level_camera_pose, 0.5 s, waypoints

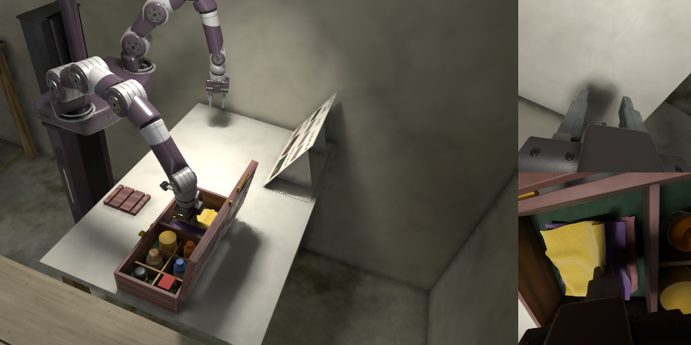R -117 992 870, 8 98 19, -34 21 -92, 2. L -87 917 1485, 0 100 0, -100 0 1, 44. Base. Camera 1060, 7 66 75, 99 -11 0
R471748467508598519466521408002 L478729621500600500400500501044 B500500500

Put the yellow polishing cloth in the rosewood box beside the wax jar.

R470749466509597523467525409000
